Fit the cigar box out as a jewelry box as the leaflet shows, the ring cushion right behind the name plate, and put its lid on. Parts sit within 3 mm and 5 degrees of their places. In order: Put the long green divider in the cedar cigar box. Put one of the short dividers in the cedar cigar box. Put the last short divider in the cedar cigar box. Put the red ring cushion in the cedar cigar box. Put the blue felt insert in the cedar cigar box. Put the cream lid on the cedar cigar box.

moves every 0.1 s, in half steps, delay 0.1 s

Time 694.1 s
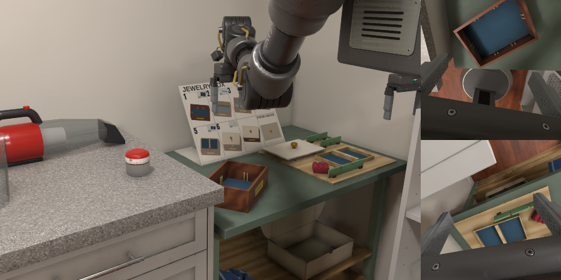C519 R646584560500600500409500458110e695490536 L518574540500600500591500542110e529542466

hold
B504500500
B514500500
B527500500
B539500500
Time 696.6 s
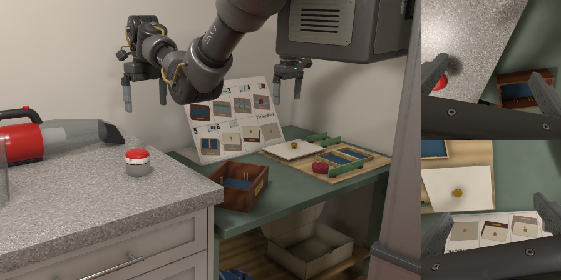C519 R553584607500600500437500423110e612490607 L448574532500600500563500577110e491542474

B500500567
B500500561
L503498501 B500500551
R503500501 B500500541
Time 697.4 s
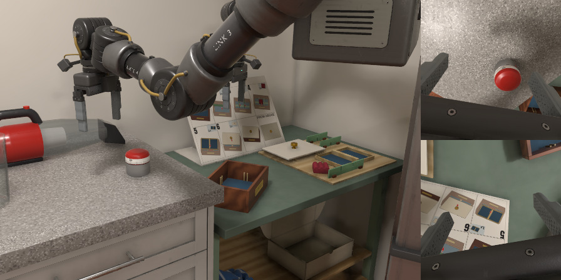C519 R520584597500600500455500411110e574490609 L434575500500600500545500589110e489542450

hold
hold
hold
R516506497500494500460
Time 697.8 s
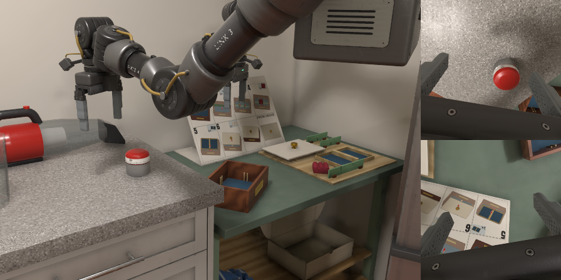C519 R521584597500600500455500411110e574490609 L434574501500600500545500589110e489542451

R539514495500486500460
R571526491500476500460
R596536488500468500460
R614542484500462500460
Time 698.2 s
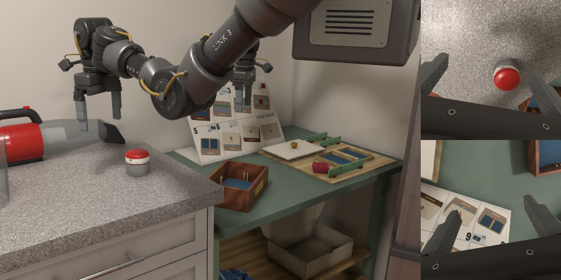C519 R537590595500600500473500404069e585492611 L434574501500600500545500589110e489542451

R624546481500456500460
R626548480500456500464e598504502
R625546483500456500500
R627546482500456500500
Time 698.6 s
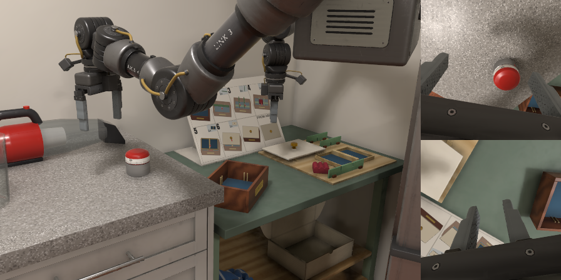C519 R563600591500600501505501400026e605493611 L434574501500600500545500589110e489542451

R628548481498456501500
R628548481498456501500
R627546482500456500500
R625546483500456500500
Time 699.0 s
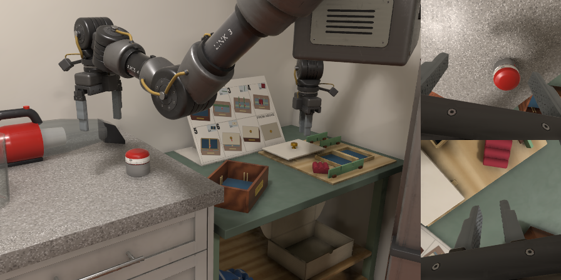C519 R589610587500600500536500407026e623493608 L434574501500600500545500589110e489542451

R624546481500456500500
R614540484500462500500
R600532486500470500500
R575520491501482502500
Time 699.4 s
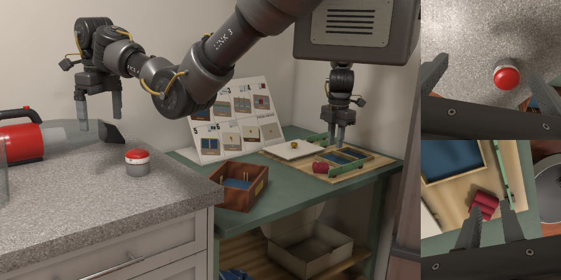C519 R610618585501600500556500417026e633492605 L434574501500600500545500589110e489542451

R549510492 L500500500
R524502495
R508500498
hold
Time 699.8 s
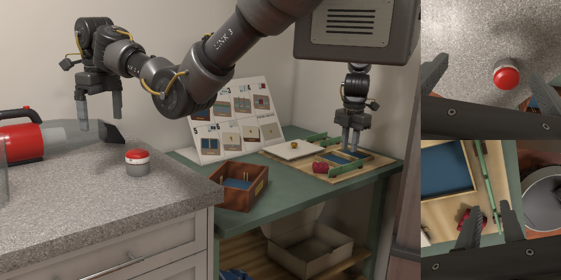C519 R617619583500600501559501419026e635491604 L434574501500600500545500589110e489542451

hold
hold
R500504500e500504500 L500504500e500506500
R500518500e500518500 L500518500e500520500
R500534500e500534500 L499534498e500536500
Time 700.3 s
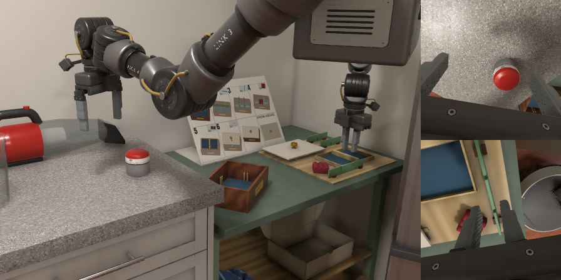C519 R617620584500600500558500419026e635493604 L434575501500600500545500589110e489544451

R500542500e500544500 L499544498e500544500
R498540501e502542499 L500542500e500542500
R499530498e502530499 L501530502e500530500
Le500514500
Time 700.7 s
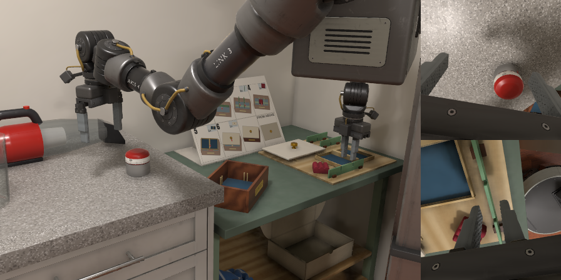C519 R617629584500600500558500419026e635501604 L434584501500600500545500589110e489552451

hold
hold
R500500500
hold
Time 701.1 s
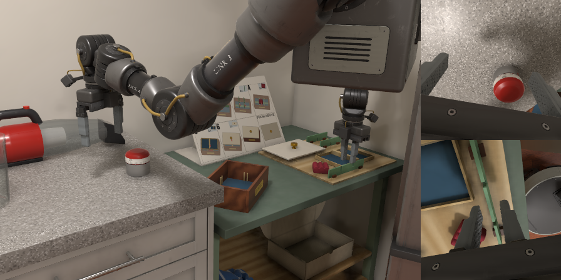C519 R617629583500600501558501419026e635501604 L434584501500600500545500589110e489552451

hold
R498504501
R498508501499500498500
R498510501 L499500498
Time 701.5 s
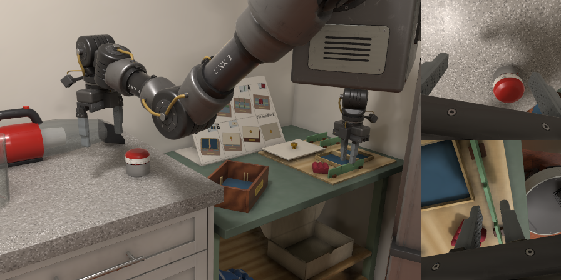C519 R617630584501600500558500419026e635502604 L434584501500600500545500589110e489552451

R498508501
R498514501
R500522500
R500528500
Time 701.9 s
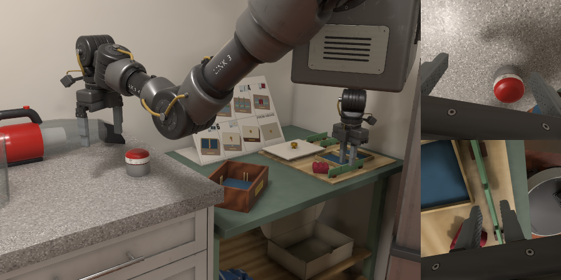C519 R616633584501600500558500419026e633505605 L434584501500600500545500589110e489552451

R499530498
R500524500
R502518499498500501474
hold
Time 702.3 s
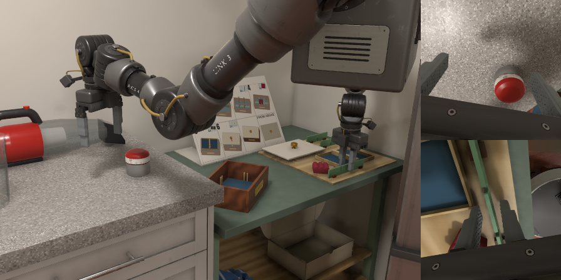C519 R616635584500600502558501419024e631508605 L434584500500600500545500589110e489552450

hold
hold
R500502500
hold
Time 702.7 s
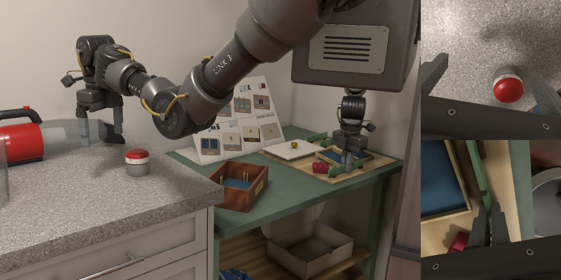C519 R616637584500600500559500419004e630509605 L434584501500600500545500589110e489552451

hold
hold
R500482500
R500462500
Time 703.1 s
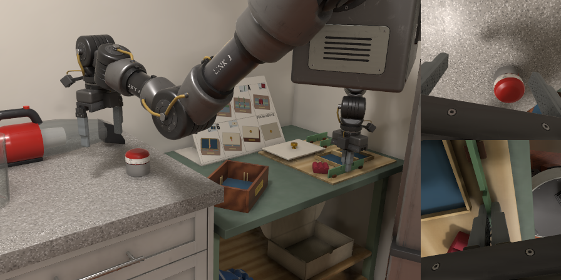C519 R616635584500600499559499419004e631508605 L434584501500600500545500589110e489552450

R500442500
R494432496
R478434491500498500500
R457446480500494500500
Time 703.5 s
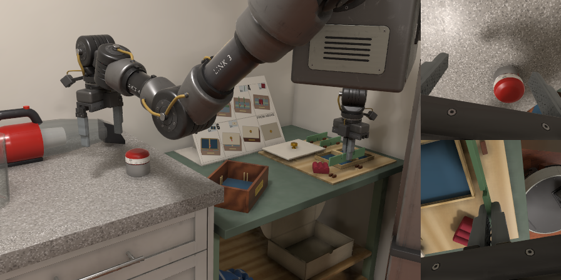C519 R615624583500600500559500419004e638498604 L434584501500600500545500589110e489552451

R425466467500490500500
R395484455500488500500
R376496448499486498500
R371500446499486498500e381568525
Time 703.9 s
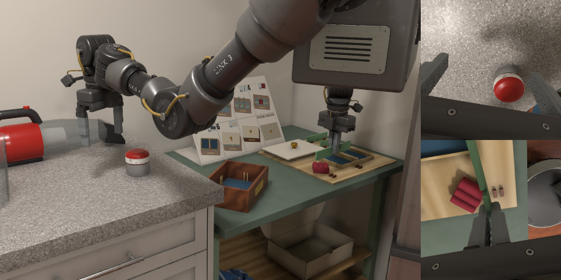C519 R592619573500600499566499425004e628504607 L434584501500600500545500589110e489552450

R371502446500486500500e361564519
R372500445500484500500
R373500443500484500500
R371500444500486500500
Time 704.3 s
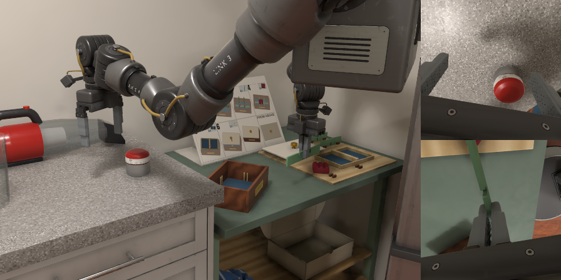C519 R569619563500600499573499432004e599516609 L434584501500600500545500589110e489552451

R371500444502486499500
R371500444502486499500e342522462
R374500445500486500500
R378500447500486500500
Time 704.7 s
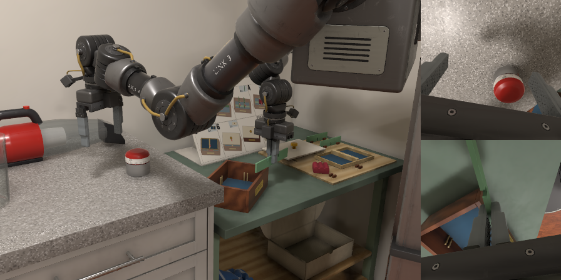C519 R542619552500600500580499440004e567522601 L434584501500600500545500589110e489552451

R398504453500488500500
R416506462501492502500
R438510472501496502500
R456510481
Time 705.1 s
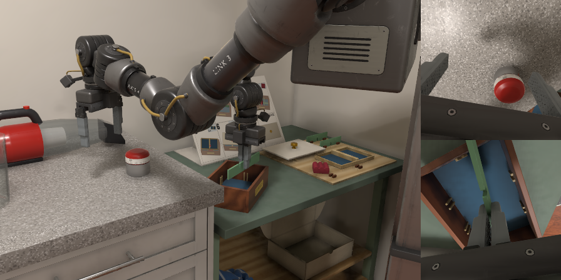C519 R522621543501600500583500445004e550524591 L434584501500600500545500589110e489552450

R477508489
hold
hold
hold
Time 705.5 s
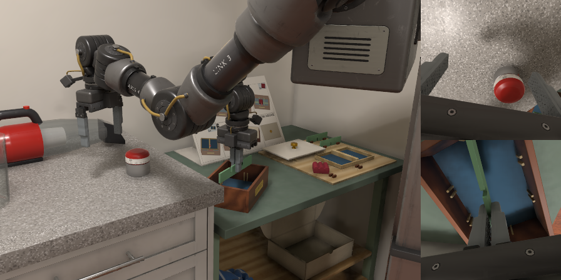C519 R521622542500600500583500445004e548525589 L434584501500600500545500589110e489552450

R502500499
R504502498
R504508498500498500500
R502514499500494500500
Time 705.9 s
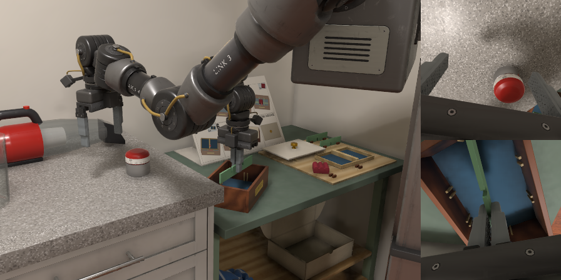C519 R521622542500600500584500445004e548526589 L434584501500600500545500589110e489552451

R500520500500486500500
R500524500498478501500
R500526500498476501500e497506495
R500522500501480502500
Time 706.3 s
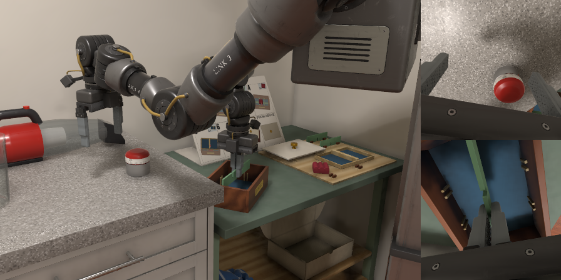C519 R521627542500600499590499457004e548528589 L434584501500600500545500589110e489552451

R499516498501488502500
R502512499500494500500
R500510500
R500508500
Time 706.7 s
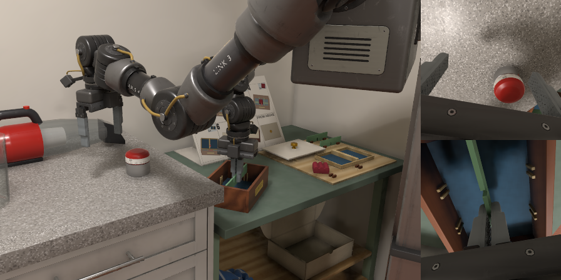C519 R521630542500600500593500462004e548529588 L434584501500600500545500589110e489552451

R500506500
hold
hold
hold
R500510500
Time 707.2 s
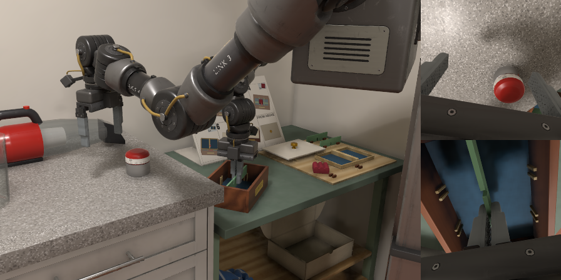C519 R521631542500600499593500462004e548529587 L434584501500600500545500589110e489552451

R500522500
R499528498
R499526498
R500516500
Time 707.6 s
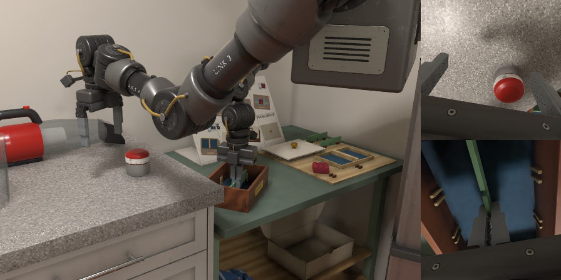C519 R521636542500600499593500462004e549532586 L434584501500600500545500589110e489552451

R502508499500500500514
hold
R500502500
hold
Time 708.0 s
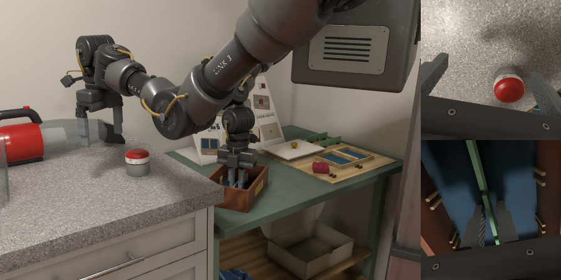C519 R521637542500600499593500462018e549533586 L434584501500600500545500589110e489552451

R500500500
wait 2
R500482500
R500462500
R500442500
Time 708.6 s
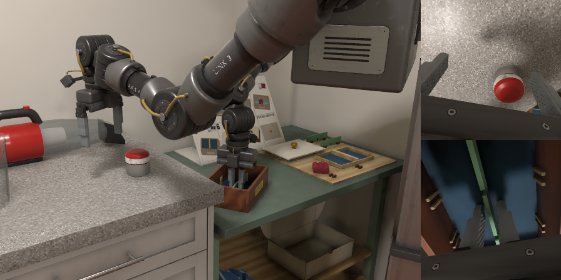C519 R521634542500600499593500462018e549531587 L434584501500600500545500589110e489552451

R500432500500500500508
R501428502
R509434509e500454522
R531456534500504500500e529460537
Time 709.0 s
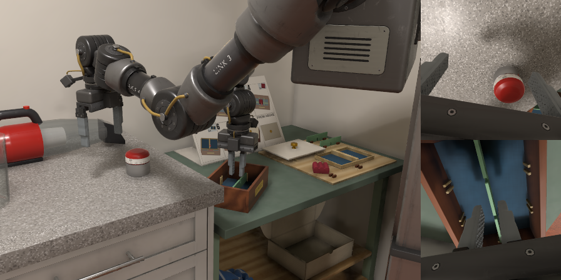C519 R521619543499600499593500462026e548523591 L434584501500600500545500589110e489552451

R559480563499510498500
R579496587499514498500
R587500596500514500500
R591500599500514500500
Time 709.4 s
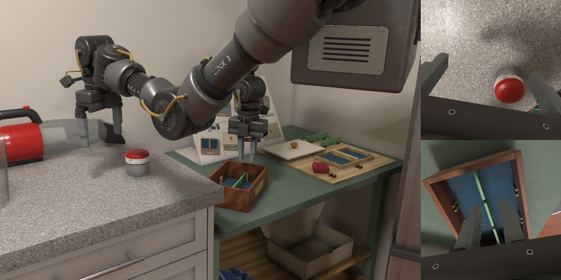C519 R536617559500600499589500454026e567518603 L434584501500600500545500589110e489552451

R590500597500514500500
R588498598500514500500e628464532
R590500597500514500500e621460522
R588500598500514500500
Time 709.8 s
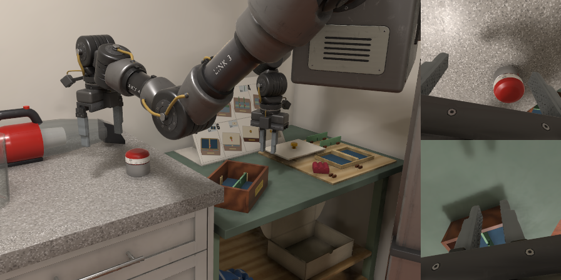C519 R552617577500600499585500447026e594511610 L434584501500600500545500589110e489552450

R589500599500514500500
R588500598500514500500
R589500595502516499500
R588498598502516499500
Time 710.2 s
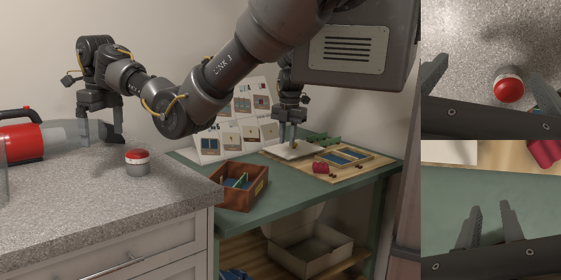C519 R571617597500600499579499438026e616504610 L434584501500600500545500589110e489552451

R588498598500514500500
R588498598500514500500
R588500598500514500500
R588500598502514499500
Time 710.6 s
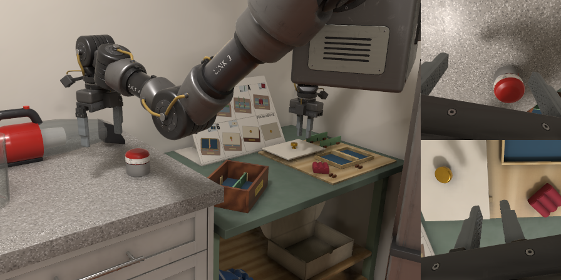C519 R589617618500600499572499430026e628499607 L434584501500600500545500589110e489552450

R588500598503514501500
R588500598503514501500
R589500595500514500500
R582504589500514500500
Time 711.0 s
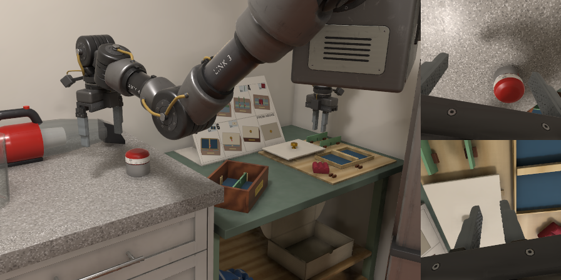C519 R608617638500600500564500423026e631499607 L434584501500600500545500589110e489552451

R571514579502512499500
R552534559e457542507
R537550540
R521550525
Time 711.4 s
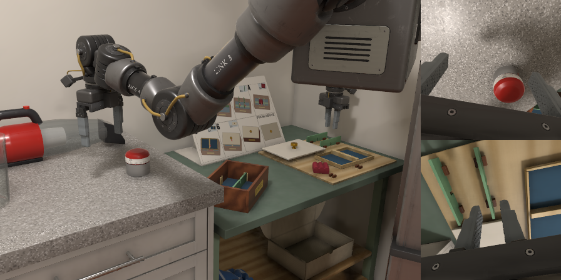C519 R621622653500600500559500419026e623508608 L434584501500600500545500589110e489552450

R516542515
R508524507
hold
hold
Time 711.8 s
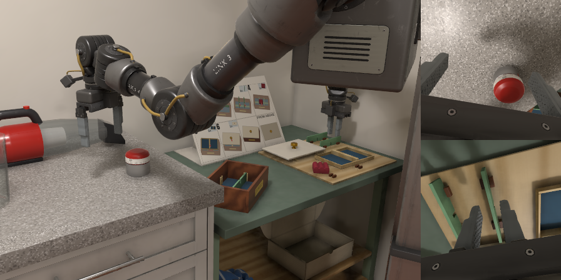C519 R624629656500600500559500419026e619515607 L434584501500600500545500589110e489552450

R498500501500502500500
hold
hold
hold
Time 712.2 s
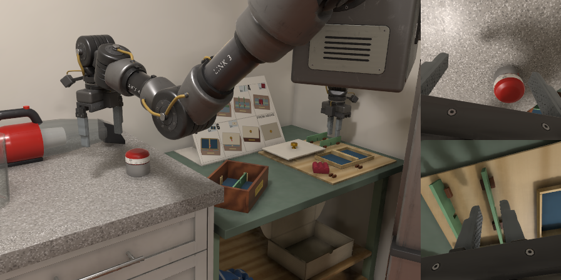C519 R624629656500600500558500419026e619516606 L434584501500600500545500589110e489552450

R504504498
R506508499
R504518500
R501526502
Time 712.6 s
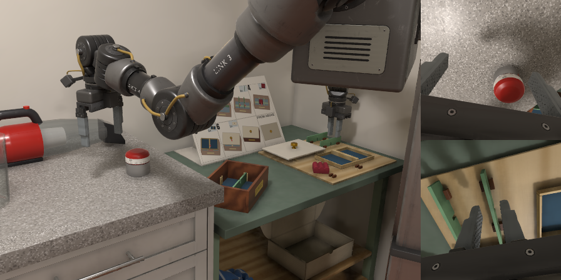C519 R625630656500600500558500419026e618518606 L434584501500600500545500589110e489552450

R498530501
R501526502
R500518500
R499510498
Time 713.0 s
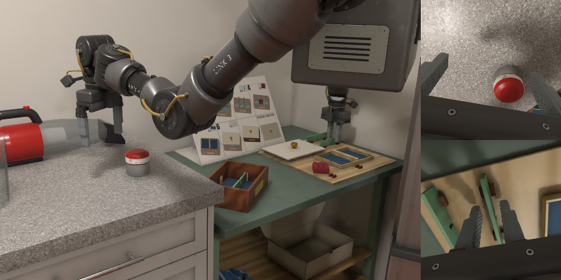C519 R625636657500600500559500419026e616526603 L434584501500600500545500589110e489552450

hold
hold
R500500500500500500474
hold
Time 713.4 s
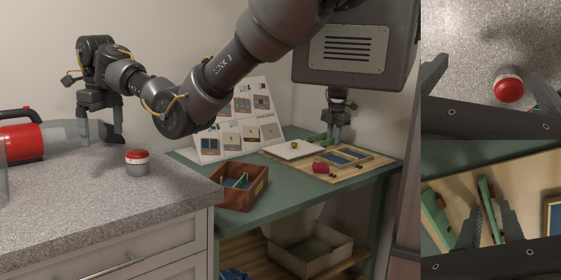C519 R625637656500600500558500419026e615527603 L434584501500600500545500589110e489552450

hold
hold
hold
hold
R500480500
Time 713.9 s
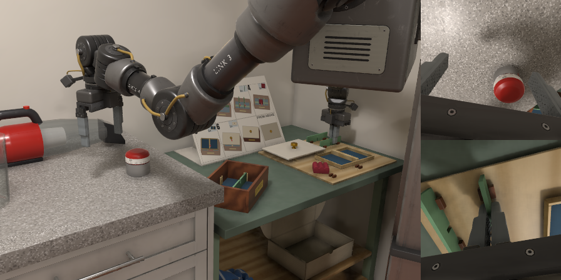C519 R625637656500600500558500419004e615527603 L434584501500600500545500589110e489552450

R500460500
R499440498
R497434493
R487436482498494501500
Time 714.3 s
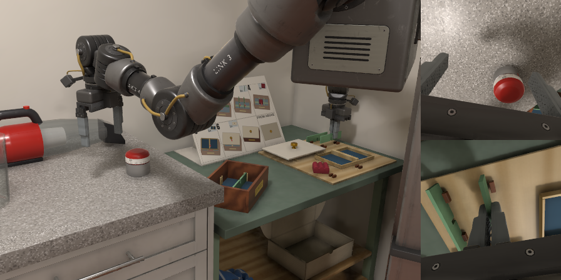C519 R624627656500600500558500419004e621512607 L434584501500600500545500589110e489552450

R469444464498484501500
R442464439500470500500
R420482416500460500500
R409496401497454499500
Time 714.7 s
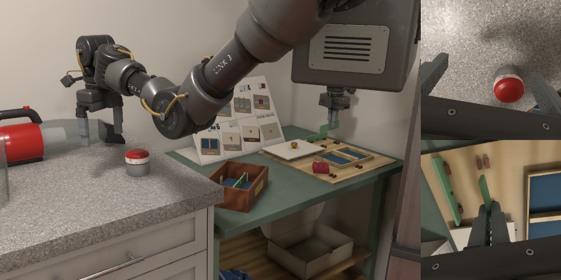C519 R614619645500600501573500431004e629500607 L434584501500600500545500589110e489552450

R407500398498452501500
R405500397498452501500
R405500397498452501500
R403500398500452500500e459508513
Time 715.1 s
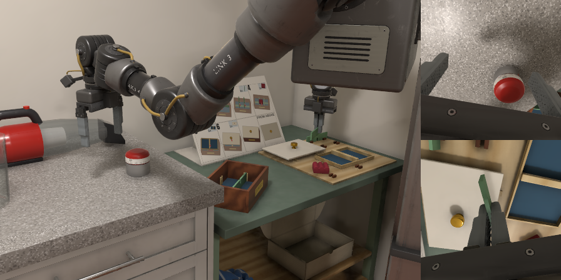C519 R597618626500600500590500456004e628499607 L434584501500600500545500589110e489552450

R403500398500452500500
R403498398500452500500
R406500396498452501500
R407500398498452501500
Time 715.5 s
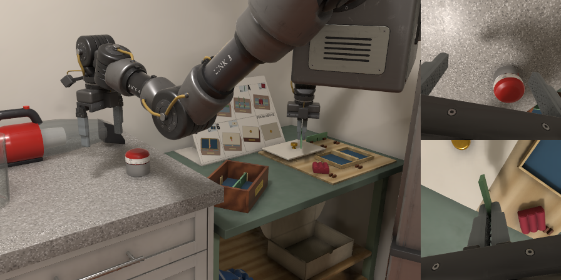C519 R577618605500600500599500490004e615503610 L434584501500600500545500589110e489552451

R407500398500452500500e397528507
R405500397500452500500e381530501
R405500397499452498500e373530494
R406500399499454498500e370532482
